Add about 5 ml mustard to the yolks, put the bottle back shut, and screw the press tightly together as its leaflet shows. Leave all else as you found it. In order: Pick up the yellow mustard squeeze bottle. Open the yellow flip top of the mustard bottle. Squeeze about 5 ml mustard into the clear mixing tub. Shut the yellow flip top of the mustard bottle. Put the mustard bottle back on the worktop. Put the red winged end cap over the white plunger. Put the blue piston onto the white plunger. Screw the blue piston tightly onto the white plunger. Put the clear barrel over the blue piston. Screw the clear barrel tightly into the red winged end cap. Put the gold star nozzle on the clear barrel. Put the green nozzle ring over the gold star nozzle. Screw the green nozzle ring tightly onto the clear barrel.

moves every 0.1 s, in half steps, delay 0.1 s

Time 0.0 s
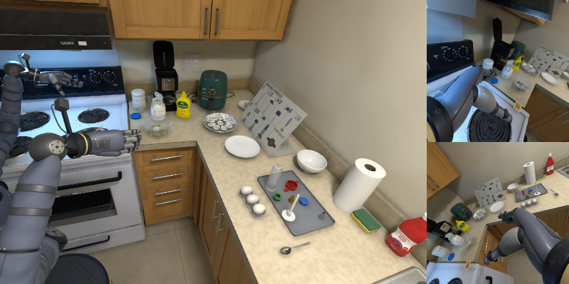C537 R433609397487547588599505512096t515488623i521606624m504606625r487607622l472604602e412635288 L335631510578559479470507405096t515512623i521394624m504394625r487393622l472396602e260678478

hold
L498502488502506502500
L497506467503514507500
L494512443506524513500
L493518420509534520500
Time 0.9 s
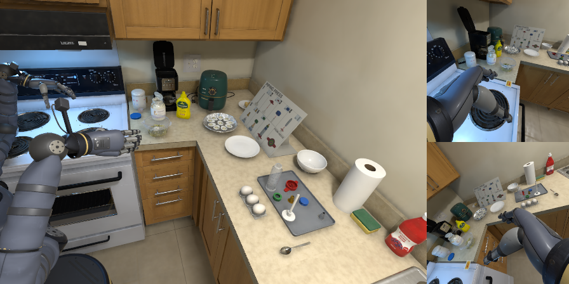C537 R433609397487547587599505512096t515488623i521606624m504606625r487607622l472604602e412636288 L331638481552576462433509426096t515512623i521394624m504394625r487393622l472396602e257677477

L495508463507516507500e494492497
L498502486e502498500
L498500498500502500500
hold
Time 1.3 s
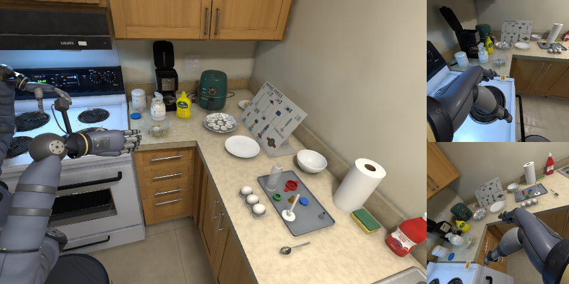C537 R433609397487547587599505512096t515488623i521606624m504606625r487607622l472604602e412636288 L331639478549578462429509430096t515512623i521394624m504394625r487393622l472396602e257677477

L500500500
R498500500
R495502505503496507500
R488504514508492513500
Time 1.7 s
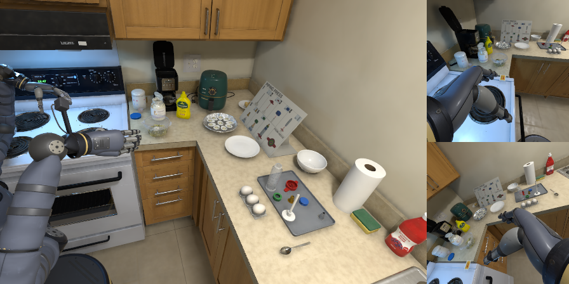C537 R432609398485546588599506513096t515488623i521606624m504606625r487607622l472604602e413636288 L331639478549578461429509430096t515512623i521394624m504394625r487393622l472396602e257677477

R480506525515488522500
R473506532519482533500e524510503
R467504536524478546500e529514506
R458502536526474556500e537520509
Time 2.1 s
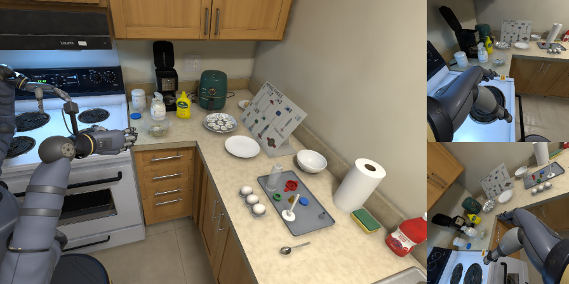C537 R426610404465527590592527528096t515488623i521606624m504606625r487607622l472604602e418638289 L331639478549578461429509430096t515512623i521394624m504394625r487393622l472396602e257677477

R456496536528472569500e543526510
R457488530531472581500e549530513
R462480525531470593500e553538514
R475472517529470605500
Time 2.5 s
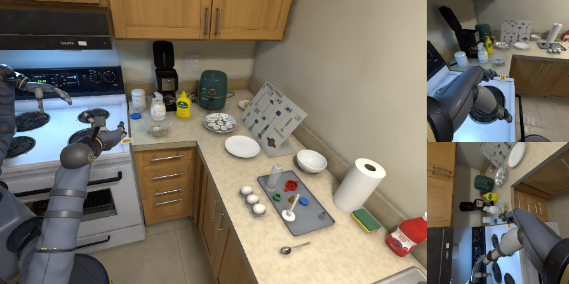C537 R415605411445478581555564554096t515488623i521606624m504606625r487607622l472604602e428644292 L331639478549578461429509430096t515512623i521394624m504394625r487393622l472396602e257677477

R492470511524470617500
R513470506520470626500
R538478503517470636500
R562492503510470643500
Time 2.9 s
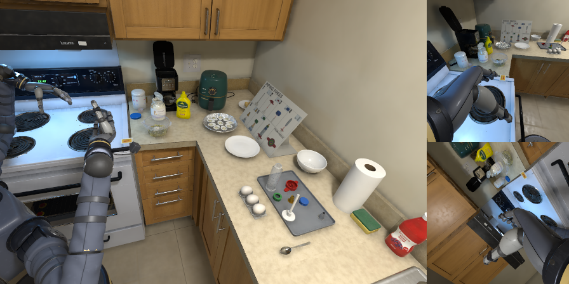C537 R419597412478426563473567569096t515488623i521606624m504606625r487607622l472604602e439656296 L331639478549578461429509430096t515512623i521394624m504394625r487393622l472396602e257677477

R582514506503468646500
R593540513499468649500
R596568520494470651500
R589596525490472650500
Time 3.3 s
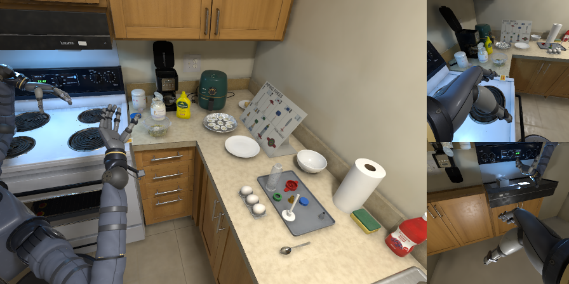C537 R441606415547442567416496555096t515488623i521606624m504606625r487607622l472604602e448671300 L331639478549578461429509430096t515512623i521394624m504394625r487393622l472396602e257677477

R575622529485474647500
R556644530479476643500
R534660529476480636500e515584520 Le498500500
R512678530470484627500e506574513
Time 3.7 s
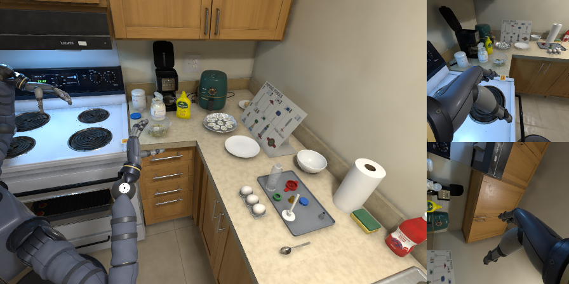C537 R455639422557517580455425548096t515488623i521606624m504606625r487607622l472604602e453690305 L331639478549578461429509430096t515512623i521394624m504394625r487393622l472396602e257677477

R492694525461488618500e500574512
R471704518454488607500
R454708510448488596500
R438702497445488585500e486554500
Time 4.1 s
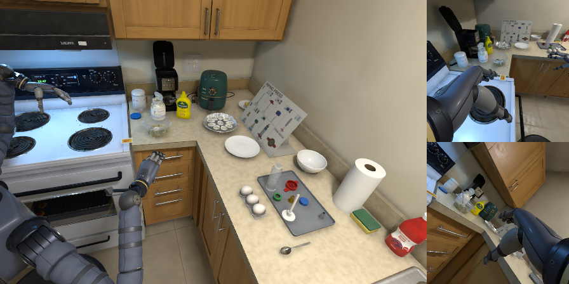C537 R447687426510574567513432572096t515488623i521606624m504606625r487607622l472604602e452706307 L331639478549578461429509430096t515512623i521394624m504394625r487393622l472396602e257677477

R425682485445488573500e486552500
R419654474451486562500e484546500
R422624469458486551500e484538496
R432592470466488540500e486530496
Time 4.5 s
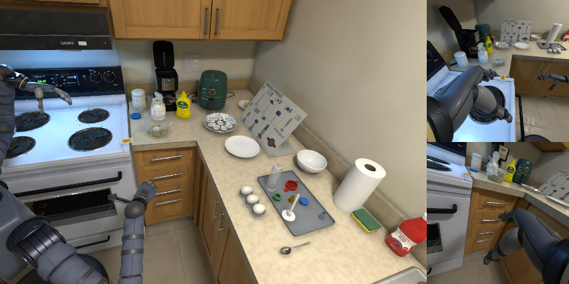C537 R428722420464586535529474592096t515488623i521606624m504606625r487607622l472604602e448718306 L331639478549578461429509430096t515512623i521394624m504394625r487393622l472396602e257677477

R447562474476490529500e490518501
R466538483485492518500e492514497
R485518492493496509500
hold
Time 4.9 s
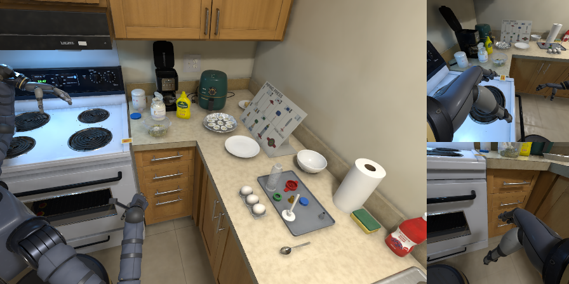C537 R420732416449583522526491596096t515488623i521606624m504606625r487607622l472604602e446721306 L331639478549578461429509430096t515512623i521394624m504394625r487393622l472396602e257677477

hold
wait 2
R500498500
R500496500
R500494500e500492500 Le500498500
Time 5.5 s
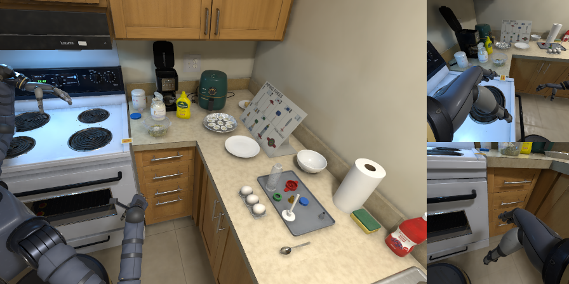C537 R420731416449583522526491596096t515488623i521606624m504606625r487607622l472604602e446721306 L331639478549578461429509430096t515512623i521394624m504394625r487393622l472396602e257677477

R500490500e500488500
R500488500e500488500 Le494498499
R500488500e500488500 L500502500e492496499
R500484500e500484500 Le490496499
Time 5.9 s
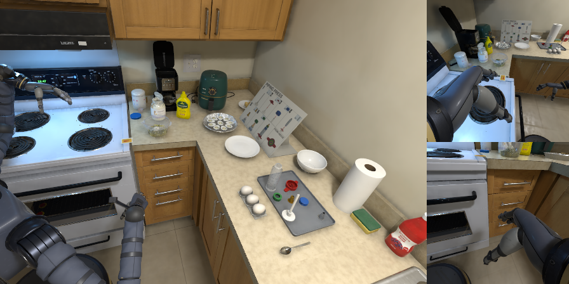C537 R420729416449583522526491596096t515488623i521606624m504606625r487607622l472604602e446718306 L331639478549578461429509430096t515512623i521394624m504394625r487393622l472396602e255676477

R500482500e500480500 Le490496499
R500478498e500478500 Le490494499
R500476498e498478500 Le488494496
R498474500e500474502 Le486492496
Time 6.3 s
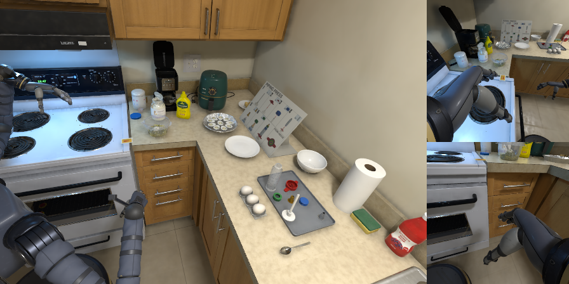C537 R420724415449583522526491596096t515488623i521606624m504606625r487607622l472604602e446713306 L331639478549578461429509430096t515512623i521394624m504394625r487393622l472396602e253675476

R498474500e500472502 Le484492496
R500472500e500470500 Le483492493
R500468500e500468500 Le483490493
R500466500e500466502 Le483490493
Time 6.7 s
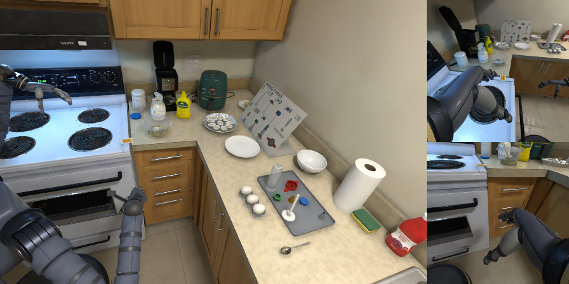C537 R420718415449583522526491596096t515488623i521606624m504606625r487607622l472604602e446707306 L331639478549578461429509430096t515512623i521394624m504394625r487393622l472396602e250673475

R500464500e500464502 Le479488491
R500464500e500464500 Le479486489
R500462500e500464500 Le479486489
R500460500e500462502 Le479484489
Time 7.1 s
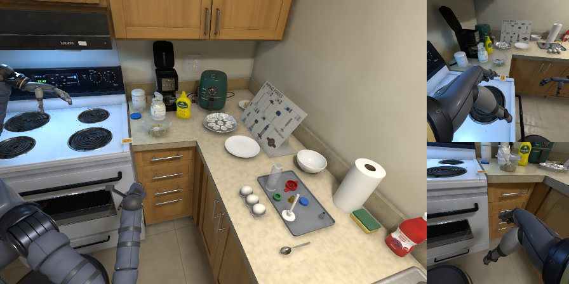C537 R420710415449583522526491596096t515488623i521606624m504606625r487607622l472604602e446699306 L331639478549578461429509430096t515512623i521394624m504394625r487393622l472396602e245671473

R500460500e500460500 Le478482487
R500458500e502458500 Le476482484
R500456500e502458502 Le478482485
R500456500e502458502 Le478480485
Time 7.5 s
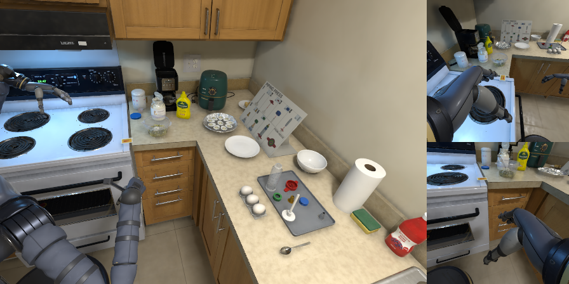C537 R420701416449583522526491596096t515488623i521606624m504606625r487607622l472604602e447690306 L331639478549578461429509430096t515512623i521394624m504394625r487393622l472396602e240667470

R500458500e502460500 Le476478482
R500460500e500462500 Le478478483
R500460500e500460500 Le478474483
R500462500e500460500 Le477472480
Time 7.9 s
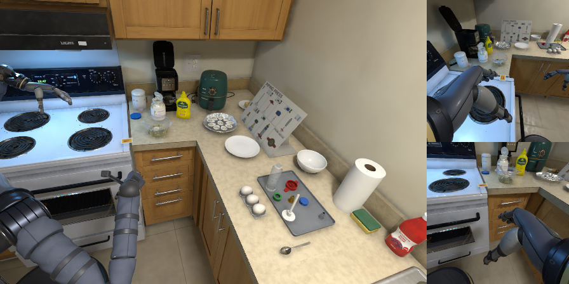C537 R420692416449583522526491596096t515488623i521606624m504606625r487607622l472604602e447681306 L331639478549578461429509430096t515512623i521394624m504394625r487393622l472396602e235661466

R500462498e500462500 Le479472481
R500462498e500464500 Le480472483
R498464500e500466502 Le482474483
R500464500e500464502 Le481470481
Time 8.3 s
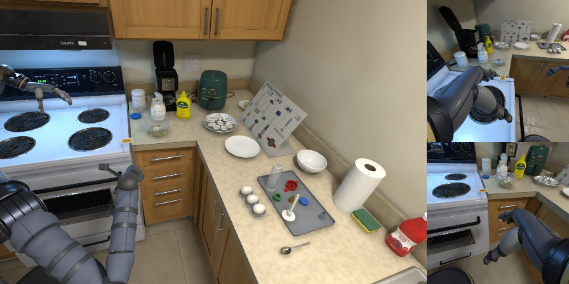C537 R420683415449583522526491596096t515488623i521606624m504606625r487607622l472604602e447673306 L331639478548578461429509430096t515512623i521394624m504394625r487393622l472396602e230656462

R500464500e500462500 Le481468481
R500464500e500462500 Le481468481
R500464500e500462500 Le482466481
R500462500e500462502 Le482462481
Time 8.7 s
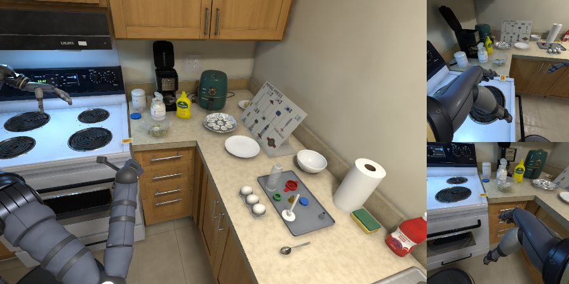C537 R420675415449583522526491596096t515488623i521606624m504606625r487607622l472604602e447664306 L331639478549578461429509430096t515512623i521394624m504394625r487393622l472396602e226648458

R500460500e500462502 Le482460481
R500460500e500460500 Le482458483
R500462500e500462500 Le484460484
R500464500e500462500 Le486460486
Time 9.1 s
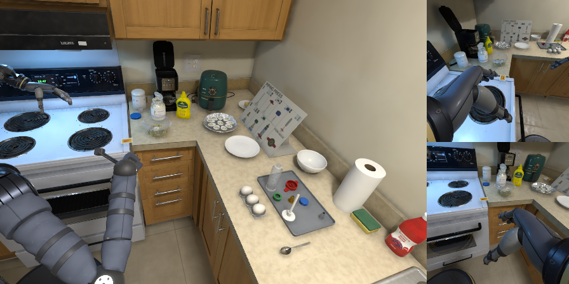C537 R420667416449583522526491596096t515488623i521606624m504606625r487607622l472604602e447656306 L331639478548578461429509430096t515512623i521394624m504394625r487393622l472396602e222640454

R500464500e500462500 Le488460486
R500462500e500462500 Le488460486
R500460500e500462502 Le490458488
R500462500e500462500 Le490458488
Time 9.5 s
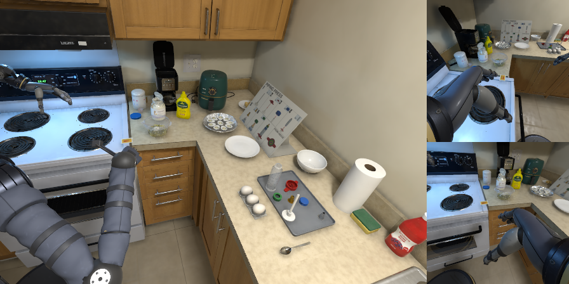C537 R420659416449583522526491596096t515488623i521606624m504606625r487607622l472604602e447647306 L331639478549578461429509430096t515512623i521394624m504394625r487393622l472396602e220631451

R500464500e498464500 Le491460491
R500466500e498464500 Le493458491
R500468500e496464499 Le493458493
R500470498e496466497 Le495462493
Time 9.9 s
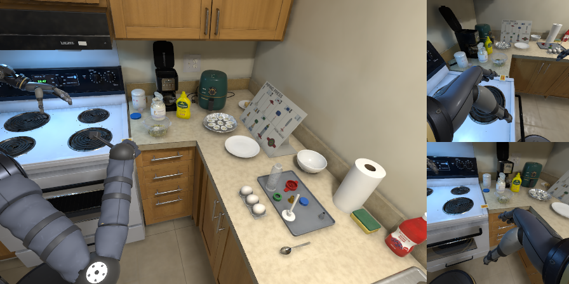C537 R420651416449583522526491596096t515488623i521606624m504606625r487607622l472604602e446639306 L331639478549578461429509430096t515512623i521394624m504394625r487393622l472396602e218622449

R500472498e498470500 Le497468495
R498474500e500474500 Le499474496
R498476500e500476502 L500498500e498478498
R500478500e500478502 Le498482498
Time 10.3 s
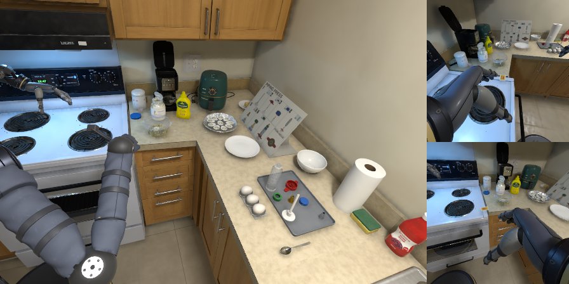C537 R420644415449583522526491596096t515488623i521606624m504606625r487607622l472604602e446633306 L331639478549578461429509430096t515512623i521394624m504394625r487393622l472396602e217616448

R500480500e500480502 Le500484498
R500482500e500482502 Le500486498
R500484500e500484502
R500488500e500488500 L500498500
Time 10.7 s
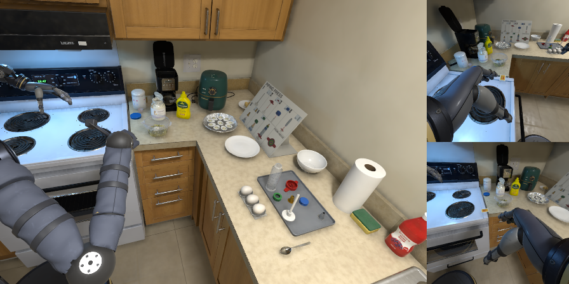C537 R420641415449583522526491596096t515488623i521606624m504606625r487607622l472604602e446629306 L331639478549578461429509430096t515512623i521394624m504394625r487393622l472396602e217613447

R500490500e500492500
R500492500
hold
hold
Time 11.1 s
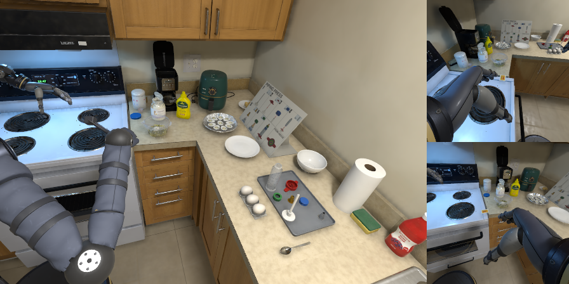C537 R420639416449583522526491596096t515488623i521606624m504606625r487607622l472604602e446628306 L331639478549578461429509430096t515512623i521394624m504394625r487393622l472396602e217612447

hold
B500500499
B500500493
B500500482
B500500468
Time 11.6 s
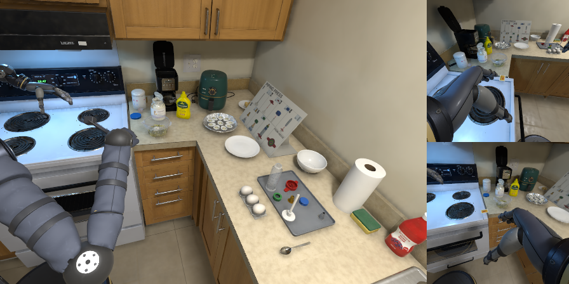C537 R421639413450583523529491595096t515488623i521606624m504606625r487607622l472604602e445628303 L333639478548578460428509431096t515512623i521394624m504394625r487393622l472396602e219612450

R503500496 B500500457
R505500497 B500500447
L502500498 B500500439
L502500498 B500500432
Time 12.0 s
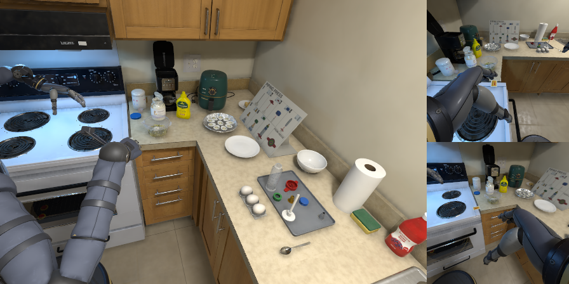C537 R430639394455583532545491589096t515488623i521606624m504606625r487607622l472604602e435628284 L356639473540578452416509446096t515512623i521394624m504394625r487393622l472396602e235612465

B500500428
B500500425
B500500424
B500500425
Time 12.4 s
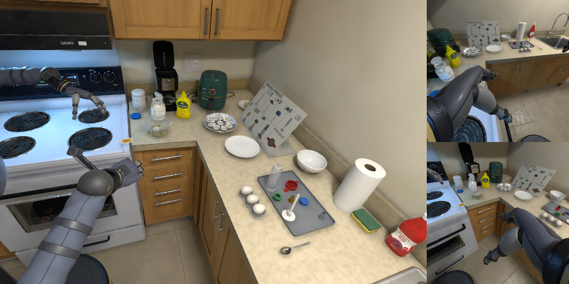C537 R436639372462583540562491578096t515488623i521606624m504606625r487607622l472604602e416628261 L379639464529578445407509464096t515512623i521394624m504394625r487393622l472396602e262612481

R498498498 L500498500 B500500429
B500500435
B500500442
R500500502 B500500451
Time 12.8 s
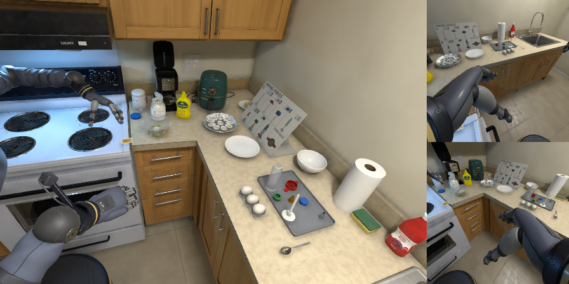C537 R436639348471583547577491564096t515488623i521606624m504606625r487607622l472604602e395628244 L400639450517578440402509483096t515512623i521394624m504394625r487393622l472396602e289613491

B500500461
B500500473
R500500502 L498500502 B500500485
R499500504 L497500504 B502500496
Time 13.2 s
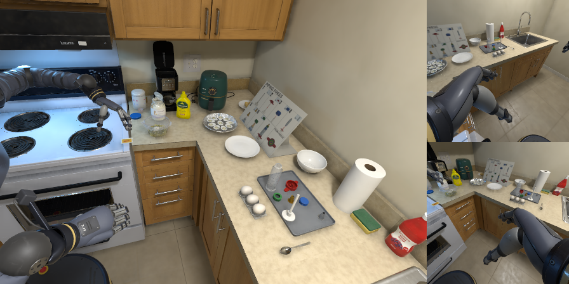C537 R435639338475583549582491556096t515488623i521606624m504606625r487607622l472604602e385628238 L408639443512578439401509492096t515512623i521394624m504394625r487393622l472396602e301612493

L497500504 B507500500
B516500501
B525500501
B534500501
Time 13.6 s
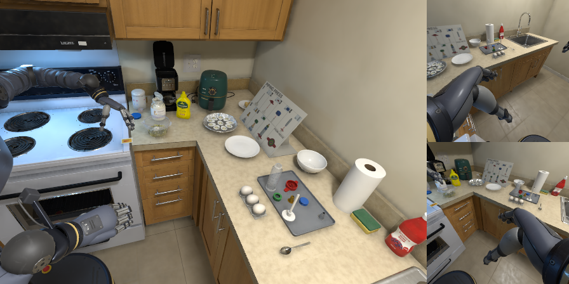C537 R440638340476583549582491556096t515488623i521606624m504606625r487607622l472604602e391628240 L413638445513578439401510492096t515512623i521394624m504394625r487393622l472396602e307612495

B541500500
B548500500
B554500500
B560500500
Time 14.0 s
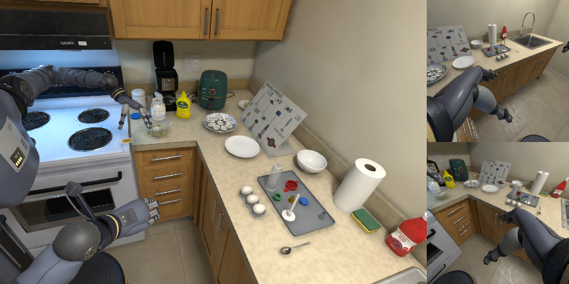C537 R460639347475583549582491557096t515488623i521606624m504606625r487607622l472604602e411628247 L432639452512578439401509492096t515512623i521394624m504394625r487393622l472396602e326612502

B564500500
B567500500
B569500500
B569500499
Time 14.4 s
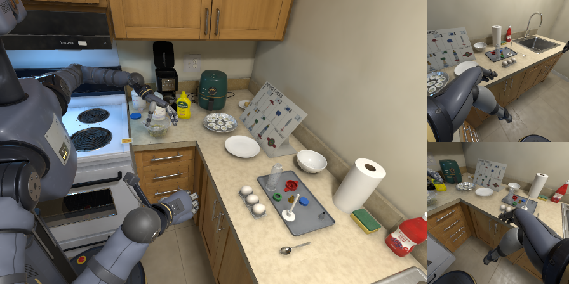C537 R492639359475583549582491557096t515488623i521606624m504606625r487607622l472604602e438628256 L464639463512578439401509492096t515512623i521394624m504394625r487393622l472396602e354612512

B568500499
B566500500
B564500500
B560500500
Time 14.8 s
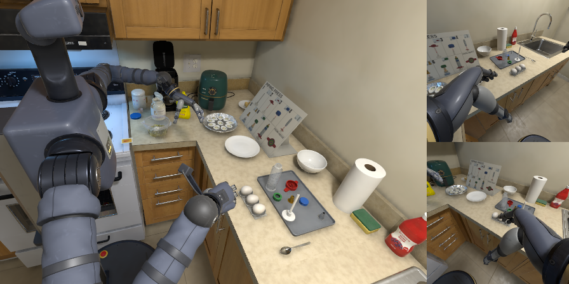C537 R516639367475583549582491556096t515488623i521606624m504606625r487607622l472604602e466628266 L488639472512578439401509492096t515512623i521394624m504394625r487393622l472396602e381612522

B554500500
B548500500
B541500500
B533500500
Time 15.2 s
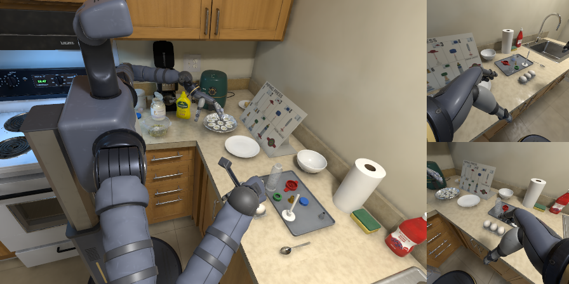C537 R537639374475583549582491557096t515488623i521606624m504606625r487607622l472604602e486628273 L509639479512578439401509492096t515512623i521394624m504394625r487393622l472396602e402612529

B525500500
B517500500
hold
B501500503
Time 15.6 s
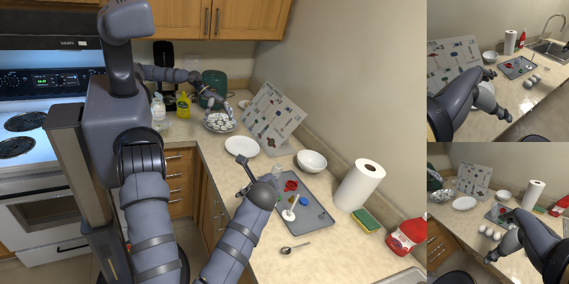C537 R545639377475583549582491557096t515488623i521606624m504606625r487607622l472604602e494628276 L517639482512578439401509492096t515512623i521394624m504394625r487393622l472396602e409612532

B500500508
B500500516
B499500523
B500500530
